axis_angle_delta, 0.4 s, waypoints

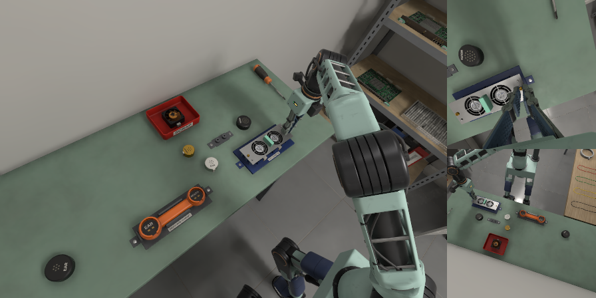R 485 -272 56, 0 0 -100, -26 -97 0, 8. Base. Camera 366 335 722, 27 -47 -84, -71 -68 15

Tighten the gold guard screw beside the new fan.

position: 0.2 0.1 0.0; rotation: 0.01 0.00 -1.00 30.5; gripper: 2.3
base: 0.0 0.0 0.0
